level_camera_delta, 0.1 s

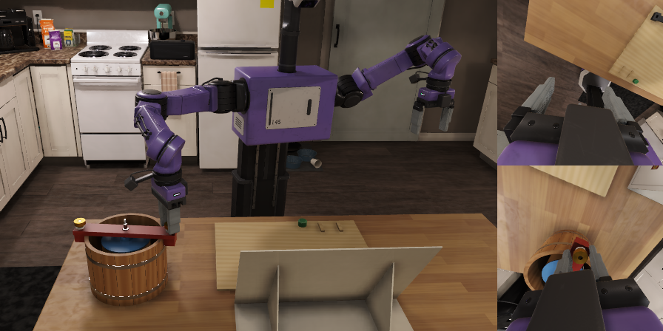R -179 633 1022, 0 100 1, 56 0 -83, 35. L 562 475 1355, 0 100 0, -94 0 -34, 94. Base. Camera 1695, 1 41 91, 100 -3 0

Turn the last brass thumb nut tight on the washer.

R499500500499426500500 L500500500 B500500500
